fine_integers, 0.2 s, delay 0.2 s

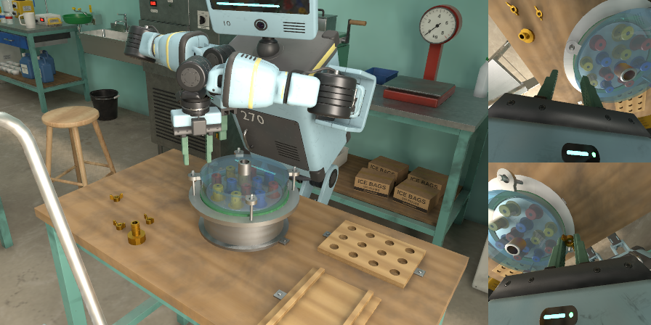R 369 29 1072, 0 0 -100, -41 -91 0, 17. L 536 98 1078, 0 -1 -100, -81 58 0, 44. Base. Camera 1212 763 1522, -71 -55 -43, -62 79 1
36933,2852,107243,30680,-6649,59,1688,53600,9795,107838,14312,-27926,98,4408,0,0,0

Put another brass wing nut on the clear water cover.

32873,5880,106159,30267,-8329,-52,754,56452,-338,107450,16212,-26858,112,4408,-7,11,0
